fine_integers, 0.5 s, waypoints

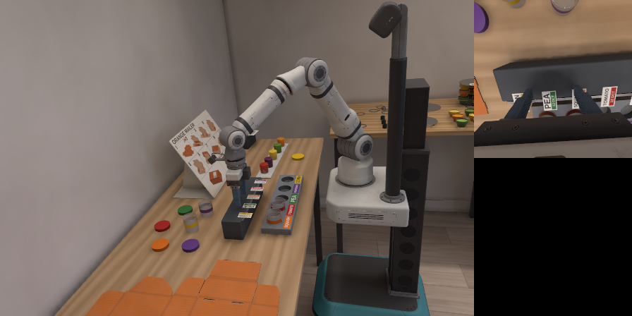R 441 406 105, 0 0 -100, 3 -100 0, 72. Base. Camera 47 1439 730, 32 -86 -39, -95 -29 -13
44077,40556,10465,-31404,-433,-54,7167,0,0,0

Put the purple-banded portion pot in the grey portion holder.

59900,37538,8664,-31418,-424,-116,7167,6,2,-2
